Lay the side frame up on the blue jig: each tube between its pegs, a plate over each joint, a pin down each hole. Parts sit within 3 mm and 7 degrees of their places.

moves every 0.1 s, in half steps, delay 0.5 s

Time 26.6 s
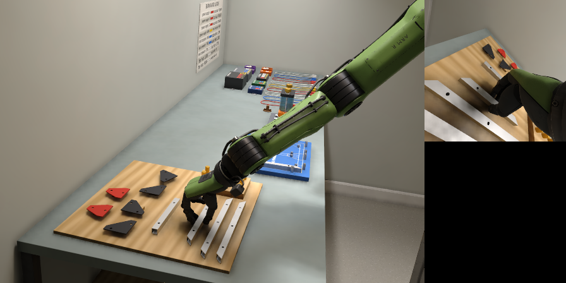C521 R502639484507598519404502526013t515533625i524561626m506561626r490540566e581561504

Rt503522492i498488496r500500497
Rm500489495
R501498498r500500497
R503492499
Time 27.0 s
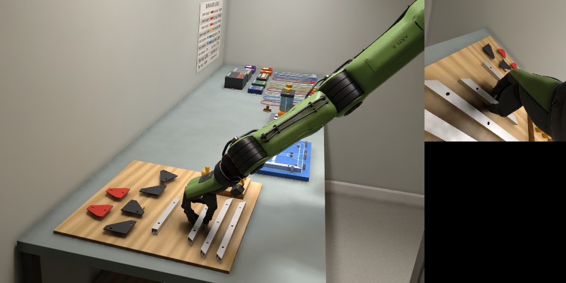C521 R503639484507598519404502526010t515535625i524560626m506560625r490541564e581561504

R500486500501500503500r500501497
R499478502
R500468500502500505500
R501458498501498507500r500501498
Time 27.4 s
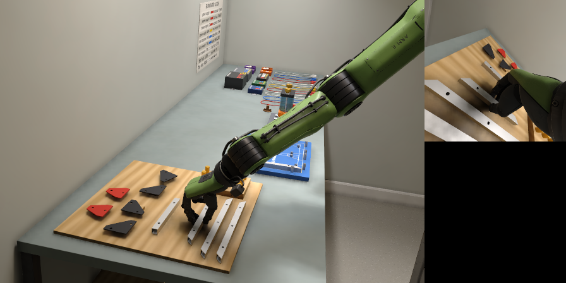C521 R503639484507598519404502526009t515535624i524559626m506560625r490541561e581561504

R503456499503498508500
R503460499501498507500
R501470498502500505500
R501486498
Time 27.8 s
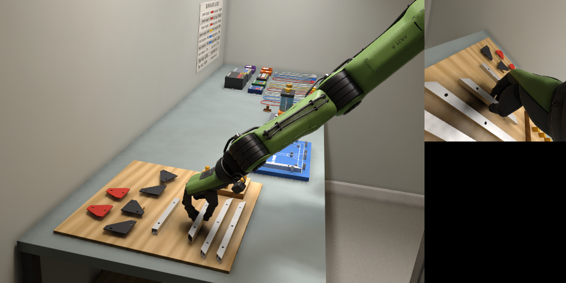C521 R503636484505598520404500527009t515535624i524559626m506560625r490541557e581561506

hold
hold
R503498503501494503500
R510494506502486505500
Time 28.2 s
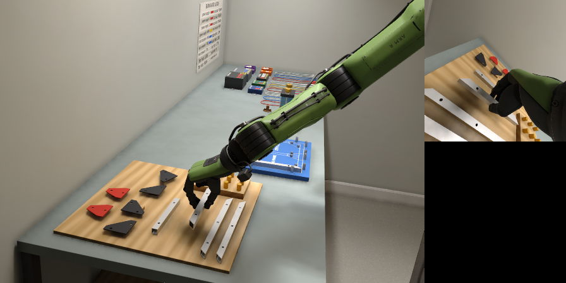C521 R503627484500598521403494525009t515535624i524559626m506560625r490542556e582559513

R516494513502478505500
R522496516501472507500
R526498520502468505500
R528498520502464505500
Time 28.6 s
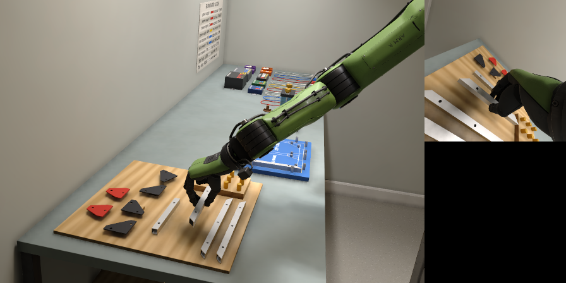C521 R503626484500598522403494525009t515535624i524559626m506560625r490542556e581559514

R532498522503464503500
R533498525502464501500
R535500525503464499500
R535502525502464496500
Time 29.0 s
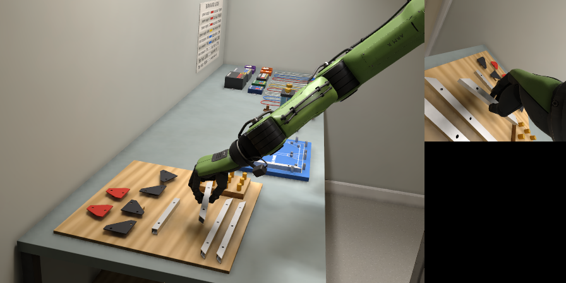C521 R506625487491597522401489509009t515535624i524559626m506560625r490542556e584557523

R535502525502464494500
R534500527503464493500
R535500525504464491500
R535502525503466488500
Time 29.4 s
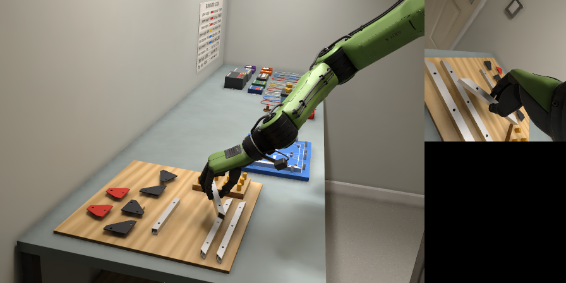C521 R512625492483596521402487482009t515535624i524559626m506560625r490542556e585549537

R535504525504466486500
R534504527506466485500
R534502527506466485500
R533502525506468485500
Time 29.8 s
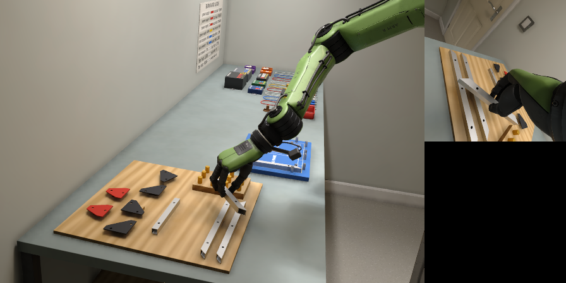C521 R519625497482597518410491457009t515535624i524559626m506560625r490542556e584537547

R526502520505474487500
R520500515504482491500
hold
R505500504501498498500
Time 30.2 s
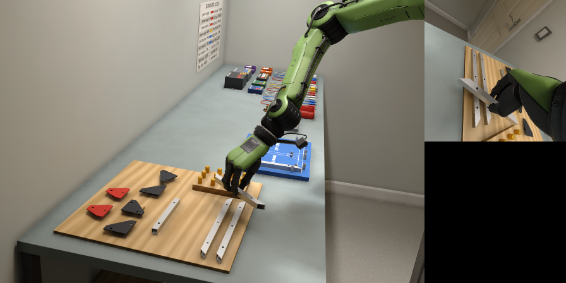C521 R526626502486597518423501436009t515535624i524559626m506560625r490542556e579525550

hold
R500498500
B500500501
B500500510
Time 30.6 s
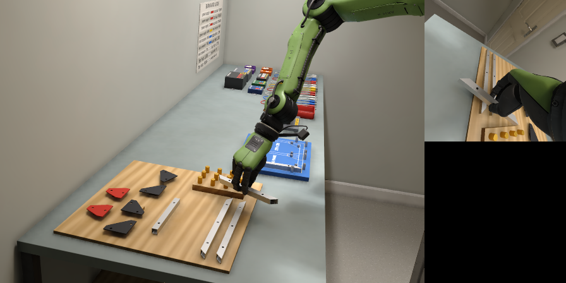C521 R531626506491598519435509424009t515535624i524559626m506560625r490542556e575517549

B500500527
B500500546
R500498494 B500500559
R500498494502498501500 B500500565
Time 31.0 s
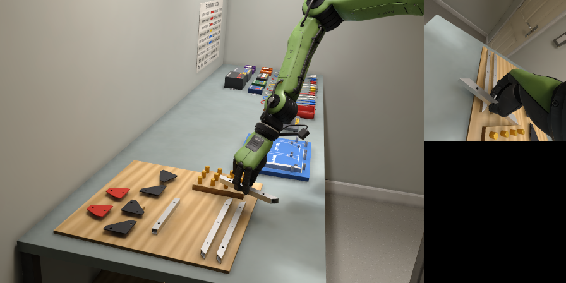C521 R531626506492598519435509424009t515535624i524559626m506560625r490542556e575516549

B500500563
B500500555
B500500541
R501500503 B500500522
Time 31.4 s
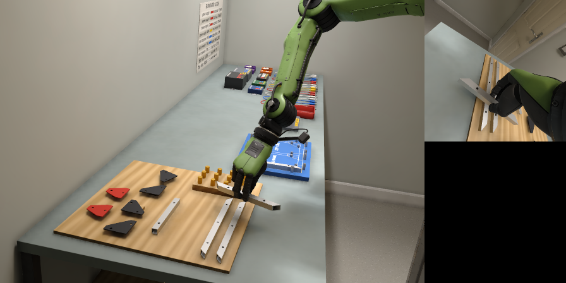C521 R530626493490598518442509419009t515535624i524559626m506560625r490542556e571516542

B498500507
R500502504 B494500500
R500502504498502499500 B488500500
B482500501
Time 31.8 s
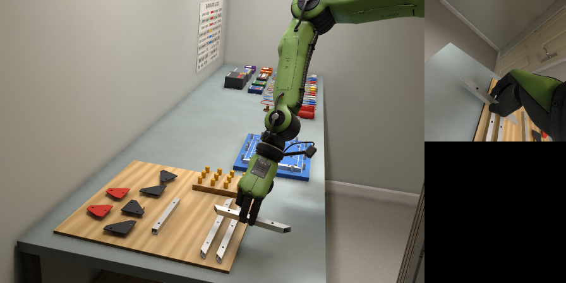C521 R531626466486598517458510410009t515535624i524559626m506560625r490542556e562516521

B476500502
B470500504
B464500505
B458500506
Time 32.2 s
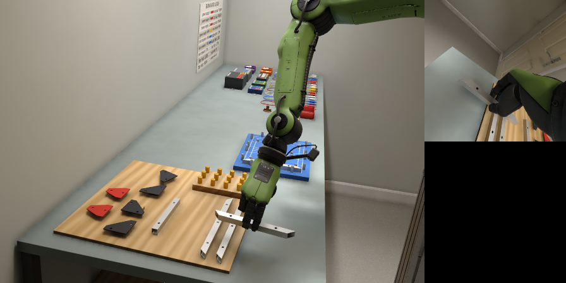C521 R532626464486598517460510409009t515535624i524559626m506560625r490542556e561516517

B453500506
B448500507
B444500507
B440499508
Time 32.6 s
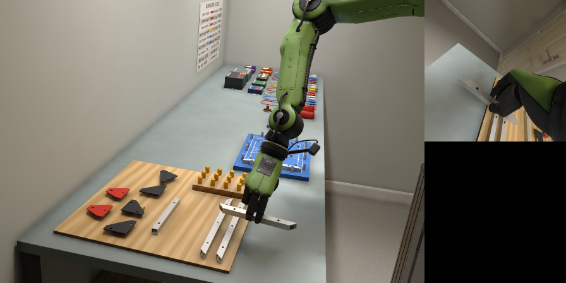C521 R535626473486598516460509409009t515535624i524559626m506560625r490542556e563516526

B437499509
R500498500 B433499508
B430500507
B427499508
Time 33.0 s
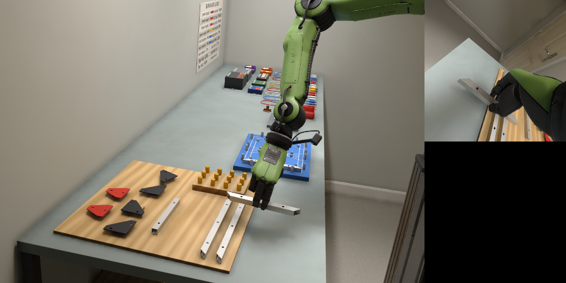C521 R540626490486598516462509408009t515535624i524559626m506560625r490542556e568516542

Rt504522492m499490496r500501500 B426499509
B424499509
B424499508
B423499509
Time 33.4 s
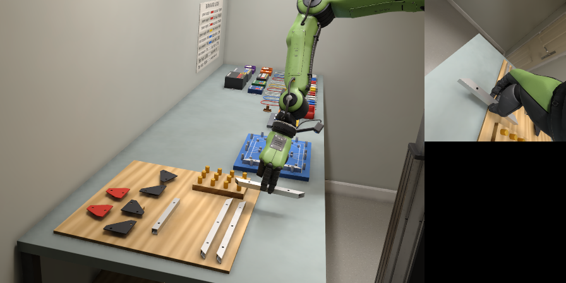C521 R547626512486598515464509407009t515535624i524559626m506560625r490542556e573516565

B423499509
B423499508
B424499509
B426500508
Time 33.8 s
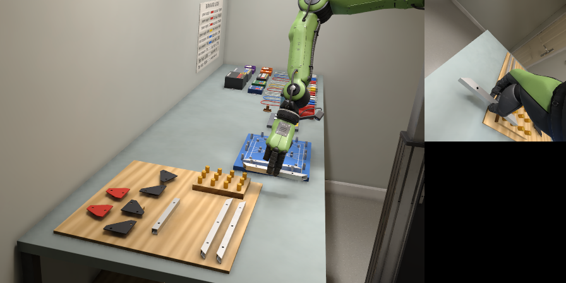C521 R554626539485598515466509406009t515535624i524560626m506560625r490543556e579516592

B428500508
B430500509
B433499510
B437499509
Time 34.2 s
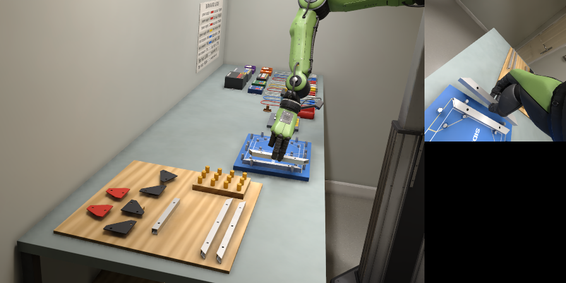C521 R561626567485598514469509405009t516535624i524560626m506560625r490543556e584516620

B441500507
B445500505
B450500506
B455500507
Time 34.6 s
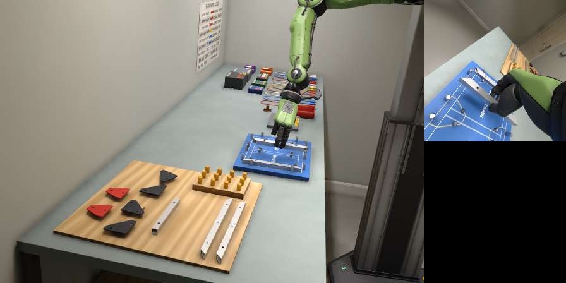C521 R567626593485598514471509405009t516535624i524560626m506560625r490543556e589516647

B460500505
B465500505
B471500504
B477500503
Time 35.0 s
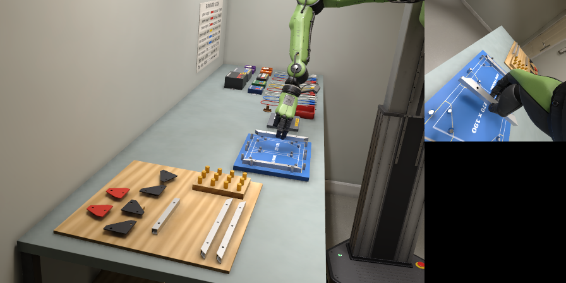C521 R571626614484598514473509404009t516535624i524560626m506560625r490543556e592516669

B483500502
B489500502
hold
hold
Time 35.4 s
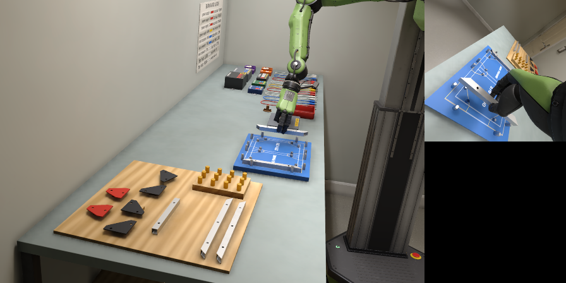C521 R573626628484598513475509404009t516535624i524560626m506560625r490543556e593516684

hold
R498508504499498502500
R495514511497496503500
R497514512t502522491i497487495
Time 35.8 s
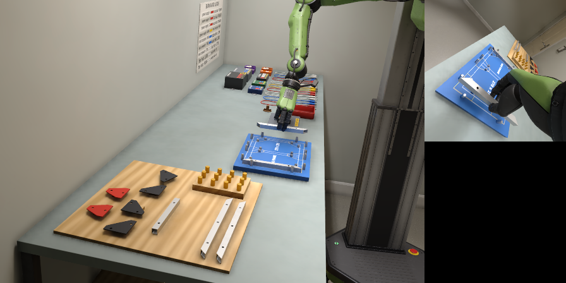C521 R574626634484598513475509404009t516535624i524560626m506560625r490543556e594516691

R500510506497496501500
hold
hold
hold
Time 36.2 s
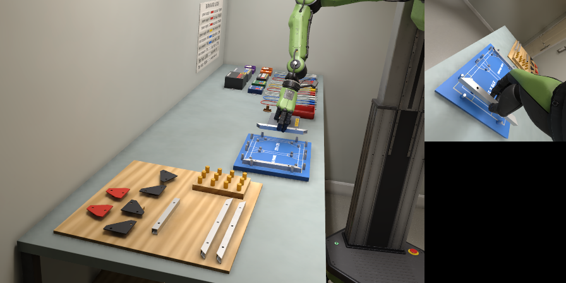C521 R574627634483598513476509403009t516535624i524560626m506560625r490543556e595517692

hold
hold
hold
hold
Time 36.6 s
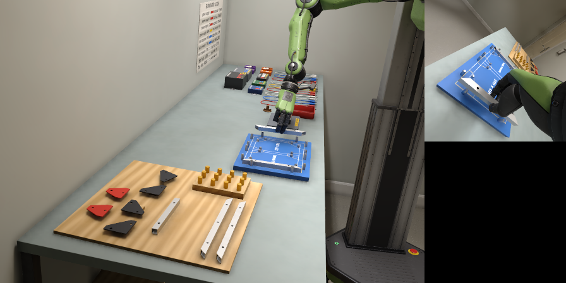C521 R573629635482598511478507403009t515535624i524559626m506560625r490543556e597521695

hold
hold
hold
hold
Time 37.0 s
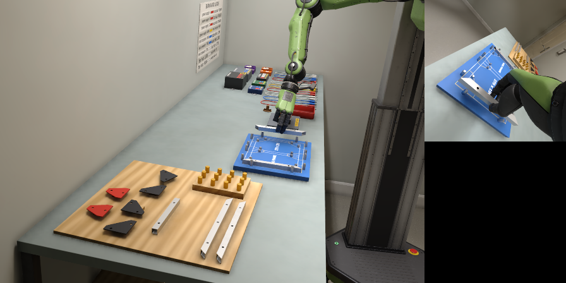C521 R573629635482598511478507403009t515535624i524559626m506560625r490543556e597521695

R502500501
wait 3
R499504493496502500500
R498508488493502501500
R499512491493502501500
R499514497495500502500
R501512503
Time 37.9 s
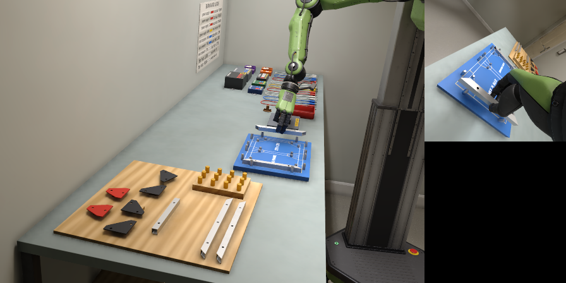C521 R574629635482598511478507403009t515535624i524559626m506560625r490543556e597521695

R503506503
R501504503
R501502503
R501506503
